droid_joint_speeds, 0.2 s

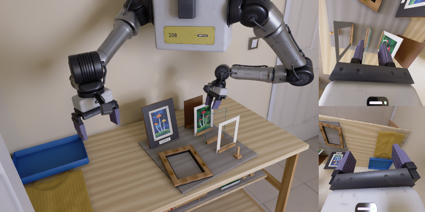R joints 56 16 -42 85 -130 115 -20, 590 -124 479, 2 3 -100, 90 -44 1, 94. L joints -26 39 -86 131 -37 -77 53, -48 81 241, 23 -22 -95, -58 -82 5, 38. Torso joints 650. Base. Camera 1076 270 854, -81 -34 -47, -36 93 -7

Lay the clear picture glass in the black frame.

[0.00, 0.00, 0.00, 0.00, 0.00, 0.00, 0.00, 0.00, -0.04, 0.10, -0.11, -0.08, -0.27, 0.09, -0.05, 0.60, 0.000, 0.000, 0.000, 0.00]
